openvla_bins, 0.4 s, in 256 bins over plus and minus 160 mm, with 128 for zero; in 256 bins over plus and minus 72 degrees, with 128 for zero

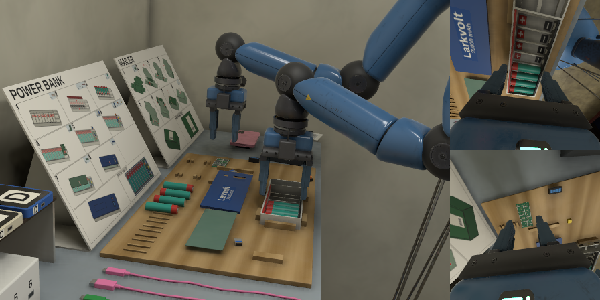R -3 -38 1408, -7 96 28, 97 13 -20, 46. L 119 82 1116, -7 96 28, 98 11 -15, 72. Base. Camera 435, 7 -96 -28

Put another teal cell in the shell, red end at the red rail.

128 128 128 128 128 128 125 77 122 117 128 128 128 212 128 128 128
